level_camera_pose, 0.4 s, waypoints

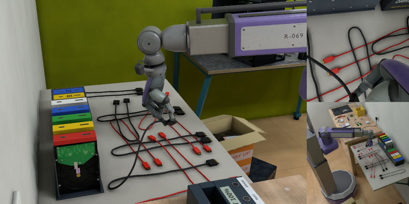R 49 480 890, 61 70 -38, -54 71 45, 3, tips 15 31 122, 15 65 123, 7 33 71, -8 29 65, -17 31 57. Base. Camera 604, 1 43 90, 100 -2 0
R512620473561570462446571545003t500500500i500500500m500500500r500500500l500500500 B500500500

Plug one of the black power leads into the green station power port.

R489616484550573453419558504000t503519493i503483496m500500499r500500499l501500500
